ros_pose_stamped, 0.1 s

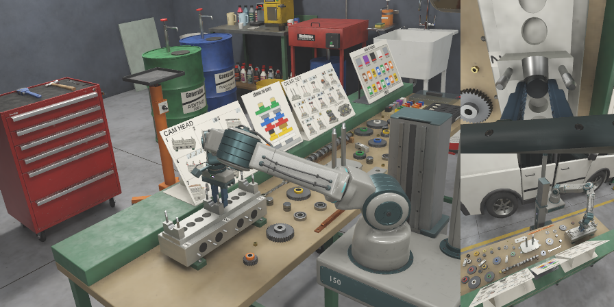R 78 -571 125, 0 0 -100, 3 -100 0, 29. Base. Camera 1036 460 906, -65 -65 -40, -68 73 -9
pose: {position: {x: 0.0784, y: -0.5707, z: 0.1251}, orientation: {x: -1.000, y: -0.013, z: -0.001, w: 0.002}}
gripper: {position: 0.0285}
base: {forward: 0.0000, left: 0.0000, turn_left: 0.000}

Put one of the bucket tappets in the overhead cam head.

pose: {position: {x: 0.0784, y: -0.5709, z: 0.1200}, orientation: {x: -1.000, y: -0.013, z: -0.002, w: 0.002}}
gripper: {position: 0.0000}
